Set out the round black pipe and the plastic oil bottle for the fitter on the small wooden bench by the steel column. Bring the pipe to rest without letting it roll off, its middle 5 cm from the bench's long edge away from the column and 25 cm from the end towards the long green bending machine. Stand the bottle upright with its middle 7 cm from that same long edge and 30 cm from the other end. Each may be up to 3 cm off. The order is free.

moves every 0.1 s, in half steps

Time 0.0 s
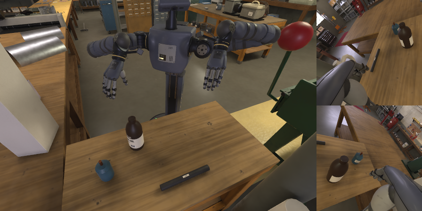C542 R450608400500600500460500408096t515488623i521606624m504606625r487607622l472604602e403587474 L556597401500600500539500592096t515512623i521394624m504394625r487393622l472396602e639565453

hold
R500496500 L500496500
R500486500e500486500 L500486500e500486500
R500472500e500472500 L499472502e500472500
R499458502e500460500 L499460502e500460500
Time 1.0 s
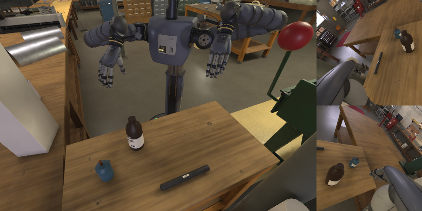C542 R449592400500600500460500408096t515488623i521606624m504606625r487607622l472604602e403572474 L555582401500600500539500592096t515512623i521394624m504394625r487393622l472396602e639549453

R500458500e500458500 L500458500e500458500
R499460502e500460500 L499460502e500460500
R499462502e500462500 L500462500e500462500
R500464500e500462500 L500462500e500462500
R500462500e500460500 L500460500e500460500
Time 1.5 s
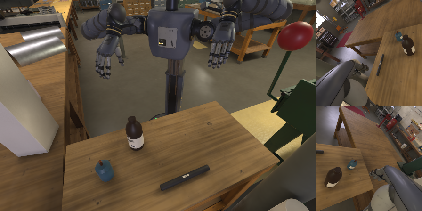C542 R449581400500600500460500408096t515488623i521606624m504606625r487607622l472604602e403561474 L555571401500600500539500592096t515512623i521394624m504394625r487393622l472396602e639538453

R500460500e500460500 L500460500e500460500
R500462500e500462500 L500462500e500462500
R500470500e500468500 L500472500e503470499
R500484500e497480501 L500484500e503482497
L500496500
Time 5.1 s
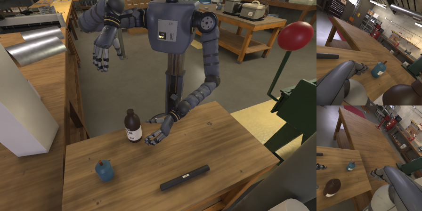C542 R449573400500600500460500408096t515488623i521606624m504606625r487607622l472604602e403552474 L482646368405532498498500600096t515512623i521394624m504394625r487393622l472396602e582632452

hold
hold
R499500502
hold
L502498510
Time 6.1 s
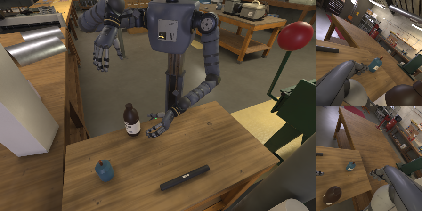C542 R450573400500600500460500408096t515488623i521606624m504606625r487607622l472604602e403552474 L483647381404527501501500600096t515512623i521394624m504394625r487393622l472396602e585634462

L428516519498502504500
L419520506499502502500
L428520501
L445514502
L462510503
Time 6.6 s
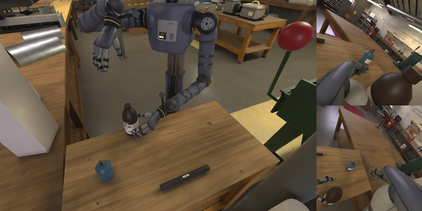C542 R449573400500600500460500408096t515488623i521606624m504606625r487607622l472604602e403552474 L465651383403525502502500600096t516516622i521394624m504394625r487393622l472396602e570636461

L474508500t498494502
L482506496
Lt498491503
Lt497491503
L502502496t497490503
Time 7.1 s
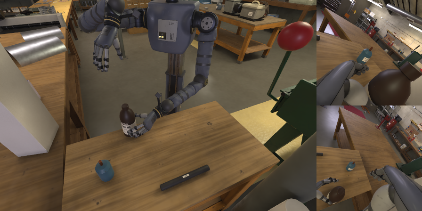C542 R449573400500600500460500408096t515488623i521606624m504606625r487607622l472604602e403552474 L460652384403525503503500600096t517516622i521394624m504394625r487393622l472396602e566636461

Lt497491503
Lt497492502
L511498496
L528494497
L549488497
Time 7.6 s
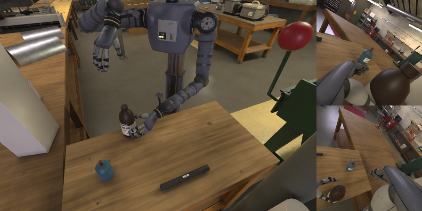C542 R449573400500600500460500408096t515488623i521606624m504606625r487607622l472604602e403552474 L463651383403526502502500600096t513508624i521394624m504394625r487393622l472396602e568636461

L566484498t501500500
L560482509t502505499
L533484525t502506499
L493492532
L450502529
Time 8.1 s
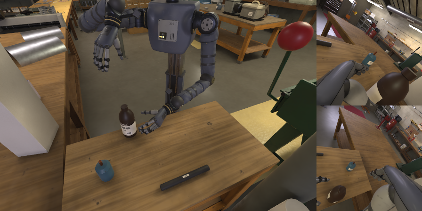C542 R450573400500600500460500408096t515488623i521606624m504606625r487607622l472604602e403552474 L474648386403526502502500600096t515511623i521394624m504394625r487393622l472396602e576637467

L430512520
R498500499 L429516508
L441516500
L456510500
L471508502
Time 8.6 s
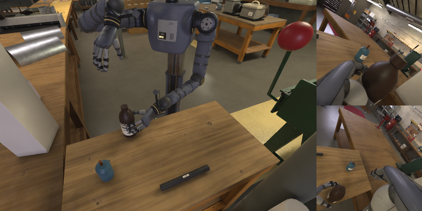C542 R449573400500600500460500408096t515488623i521606624m504606625r487607622l472604602e403552474 L456651389403525502502500600096t515512623i521394624m504394625r487393622l472396602e561638468

L480504502
L487504501
hold
hold
hold
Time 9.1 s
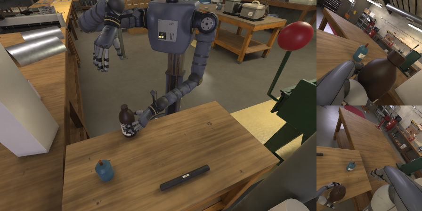C542 R450573400500600500460500408096t515488623i521606624m504606625r487607622l472604602e403552474 L453652389403525502502500600096t515512623i521393624m504394625r487393622l472396602e558637468

hold
Lt500491501m500505500r500505500l500503502
hold
Lt500492501m500505500r500505500l500503502
Lt500494500m500505500r500505500l500504502
Lt500494500m500505500r500505500
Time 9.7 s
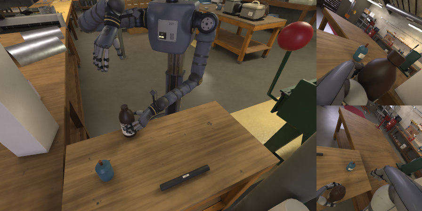C542 R450573400500600500460500408096t515488623i521606624m504606625r487607622l472604602e403552474 L453652389403525502502500600089t516500624i521393624m504401625r488401622l472401605e558637468

Lm500505500r500505500l500503501
Lt499494500m500501500r500501500
Lt500493500m500499500r500499500
Lt500492500m500499500l501506503
Lt500498500m500501500r500501500l501511504
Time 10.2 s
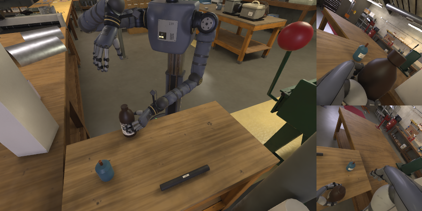C542 R449573400500600500460500408096t515488623i521606624m504606625r487607622l472604602e403552474 L453652390403525502502500600080t515493624i521393624m504402625r488401621l472405607e558637468

Lt500489500i500507502m500504500l500499500
Lt501478498i500513504m500507500r500503501
Lt502468495i500515504m500508500r500505501l500496498
Lm500509500
Lt502469495i499515503m500510500r500503500
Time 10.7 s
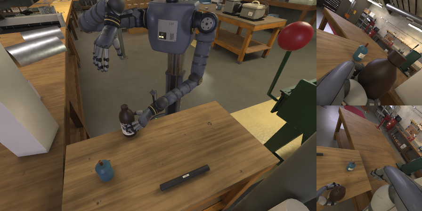C542 R449573400500600500460500408096t515488623i521606624m504606625r487607622l472604602e403552474 L453652390403525502502500600074t515490624i521398625m504405625r488404622l472404606e558637468

Lr500503500l500500501
L500492500i499513503
L500476500
L500462500i500511502r500504500l500502501
L500454500l500499500e493500506
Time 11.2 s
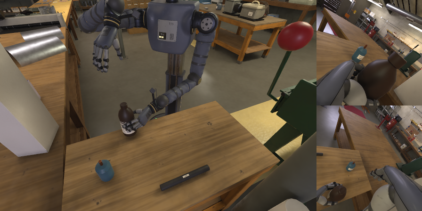C542 R449573400500600500460500408096t515488623i521606624m504606625r487607622l472604602e403552474 L453649390403526502502500600074t512490624i520398626m503405625r487403622l473406607e557638470

L502462501e500498500
L502476501t507468495m501507500r501504500e501498498
L502490501
hold
hold
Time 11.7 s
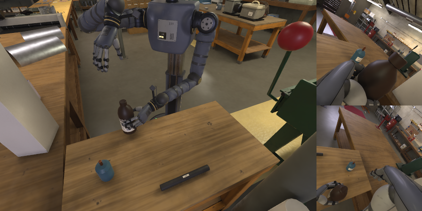C542 R449573400500600500460500408096t515488623i521606624m504606625r487607622l472604602e403552474 L453644389403526502502500600074t513492624i520399626m503406625r487405621l473406607e557637470

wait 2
L501494503t507468495i500511503r500504501
L501494503
L501494503
Lt506468494m500508500r500503500
hold
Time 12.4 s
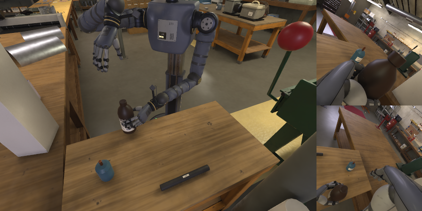C542 R449573400500600500460500408096t515488623i521606624m504606625r487607622l472604602e403552474 L453644390403525502502500600074t514491625i520400626m503406626r487405622l473406607e557637470

L500496500
L489494486
L473494471e483490460
L458502462499498502500e474484445
L453514462499496502500e469480447
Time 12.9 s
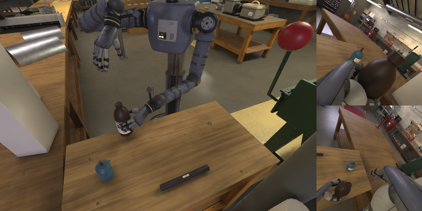C542 R449573400500600500460500408096t515488623i521606624m504606625r487607622l472604602e403552474 L448644384403525501501500600073t515490624i520399626m503405626r487404622l473406607e554635462

L467524477e476482461
L486530492
L500526500
L502514501
Lt504469495i501511503r500505501
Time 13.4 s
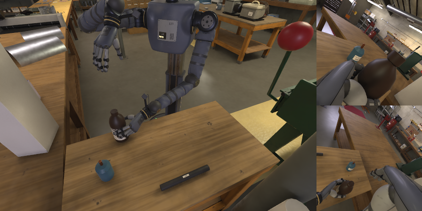C542 R449573400500600500460500408096t515488623i521606624m504606625r487607622l472604602e403552474 L443651381403524500500500600073t515490624i520399626m503405626r487404622l473406607e550632456

hold
hold
Lm501508500r500503500
L502500501
hold
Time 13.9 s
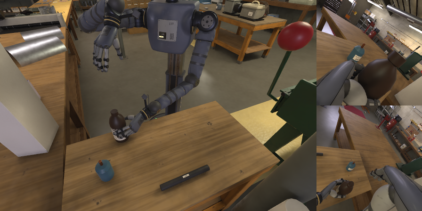C542 R449573400500600500460500408096t515488623i521606624m504606625r487607622l472604602e403552474 L443652381403524500500500600074t515491625i520398626m503406626r486405622l473406607e550632456

L502500501
Lt503468494i501511502
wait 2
L499502502t501484499i500505502m500504500r500502500l500499500
Lt500499500i499500500m500499500r500499500l500499500
L499502502500500500500t500501500i500499500m500498500r500498500
Lt500502500i500498500m500497500r500497500l500498499
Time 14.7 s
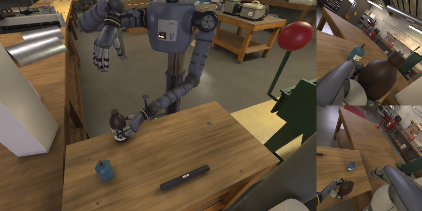C542 R450573400500600500460500408096t515488623i521606624m504606625r487607622l472604602e403552474 L443652381403524500500500600078t515494624i520397625m503404626r487404622l473406607e550632456

Lt500502500m500496500r500496500l500496498
Lt500509499m500493500r500492500l499493497
Lt501522497i501499500m500491500r500492500l499493496
Lt501518498i501498500r501494500l499493496
Lt500509498i501497499l499494497
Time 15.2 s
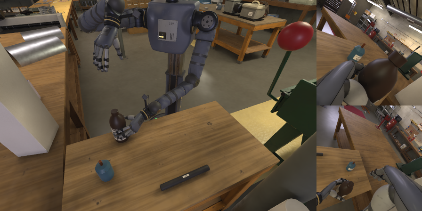C542 R449573400500600500460500408096t515488623i521606624m504606625r487607622l472604602e403552474 L443652381403524500500500600096t515514622i521395624m503394626r487393622l473400605e550632456

Lt500499500i500499499
Lm501500500
Lt499499501
L508496501t500500501
L523492501i500497499
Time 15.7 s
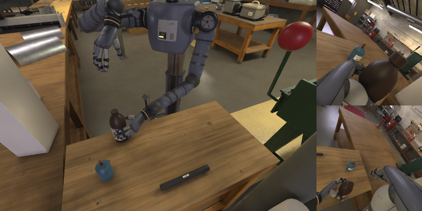C542 R449573400500600500460500408096t515488623i521606624m504606625r487607622l472604602e403552474 L444652381403524500500500600096t514513623i521397625m504394626r487393622l472395602e551633456

L541490501
L559486500
L568482499
L570482500i500499500
L561484500
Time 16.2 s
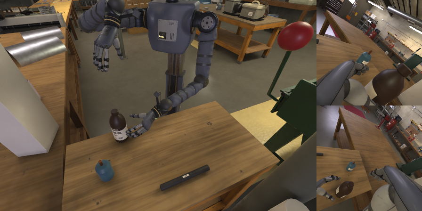C542 R450573400500600500460500408096t515488623i521606624m504606625r487607622l472604602e403552474 L459648381403524500500500600096t515513623i521395624m504394626r488393622l472395602e565635458

L548488501
L530492500
hold
L503498499
hold
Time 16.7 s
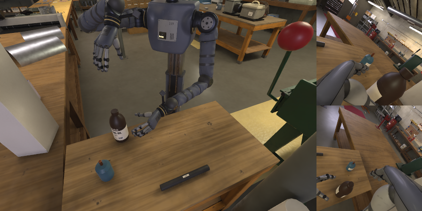C542 R449573400500600500460500408096t515488623i521606624m504606625r487607622l472604602e403552474 L466646381403524500500500600096t515513623i521394624m504394626r488393622l472395602e573635458

hold
hold
hold
hold
L501500498
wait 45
L507506490501498494500t500491502i500509502m500505500r500505500l500504502
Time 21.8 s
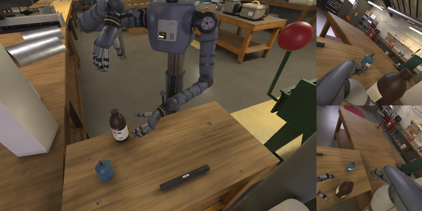C542 R450573400500600500460500408096t515488623i521606624m504606625r487607622l472604602e403552474 L466647380403525500500500600096t515512623i521394624m504394626r488393622l472395602e573635458

L516514479502494486500t500484502i500516502m500512500r500512500l500509505
L525518467501490477500i500514501r500511500
L533522460501488472500i500509499m500511499r500511500l500506503
L538522453503486469500t500496500i500508499m500511499r500511500l501509503e484500493
L540522448505486467500i500509500m500512500r500511500l500511503
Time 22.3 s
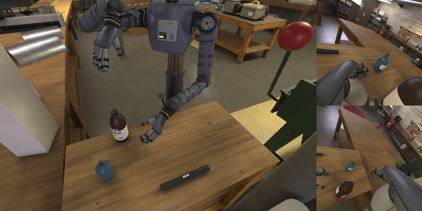C542 R449573400500600500460500408096t515488623i521606624m504606625r487607622l472604602e403552474 L475653370412547491490499599067t515495626i521414625m504412625r488412622l473409608e569635458

L544518445505486467500t500499498i500505500m500505500r500510500e496488465
L545514443506486466500t500492499i500504500m500505500r500505500l500506500e508480451
L550512441504486465500t500498500m500501500r500503500e507478449
L552508440506488466500t500489500i500508500m500505500
L555504439506488466500t500496500i500501500m500502500
